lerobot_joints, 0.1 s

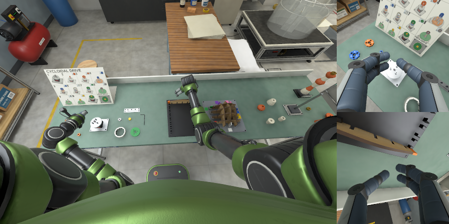R joints -7 24 68 -17 -67 -100, 688 -124 104, 19 41 -89, -49 83 27, 13, tips 0 -16 145, 12 14 146, -12 15 146. L joints 52 -8 121 53 -81 61, 458 506 255, 63 44 -64, 57 -82 0, 13, tips 0 15 145, 12 -14 146, -12 -14 146. Torso joints 834. Base. Camera 98 -3 921, 46 -3 -89, -6 -100 0
{"right_j1.pos": -6.9, "right_j2.pos": 24.4, "right_j3.pos": 67.6, "right_j4.pos": -17.4, "right_j5.pos": -66.6, "right_j6.pos": -99.6, "right_grip.pos": 10, "right_thumb_x.pos": 0.0, "right_thumb_y.pos": -15.5, "right_thumb_z.pos": 145.5, "right_index_x.pos": 11.5, "right_index_y.pos": 14.1, "right_index_z.pos": 146.2, "right_middle_x.pos": -11.5, "right_middle_y.pos": 14.7, "right_middle_z.pos": 146.4, "left_j1.pos": 51.5, "left_j2.pos": -8.2, "left_j3.pos": 121.5, "left_j4.pos": 52.6, "left_j5.pos": -81.2, "left_j6.pos": 61.4, "left_grip.pos": 10, "left_thumb_x.pos": 0.0, "left_thumb_y.pos": 15.5, "left_thumb_z.pos": 145.1, "left_index_x.pos": 11.5, "left_index_y.pos": -14.4, "left_index_z.pos": 146.4, "left_middle_x.pos": -11.5, "left_middle_y.pos": -14.4, "left_middle_z.pos": 146.4, "t1.pos": 834.1, "forward.pos": 0.0, "left.pos": 0.0, "turn_left.pos": 0.0}

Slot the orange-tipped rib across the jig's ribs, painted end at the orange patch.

{"right_j1.pos": -12.2, "right_j2.pos": 26.6, "right_j3.pos": 64.5, "right_j4.pos": -24.9, "right_j5.pos": -63.9, "right_j6.pos": -113.9, "right_grip.pos": 11, "right_thumb_x.pos": 0.0, "right_thumb_y.pos": -15.7, "right_thumb_z.pos": 145.6, "right_index_x.pos": 11.5, "right_index_y.pos": 14.2, "right_index_z.pos": 146.2, "right_middle_x.pos": -11.5, "right_middle_y.pos": 14.6, "right_middle_z.pos": 146.3, "left_j1.pos": 51.6, "left_j2.pos": -8.2, "left_j3.pos": 121.5, "left_j4.pos": 52.6, "left_j5.pos": -81.2, "left_j6.pos": 61.4, "left_grip.pos": 10, "left_thumb_x.pos": 0.0, "left_thumb_y.pos": 15.7, "left_thumb_z.pos": 145.2, "left_index_x.pos": 11.5, "left_index_y.pos": -14.0, "left_index_z.pos": 146.2, "left_middle_x.pos": -11.5, "left_middle_y.pos": -14.0, "left_middle_z.pos": 146.2, "t1.pos": 834.1, "forward.pos": -0.1, "left.pos": -0.2, "turn_left.pos": 0.0}
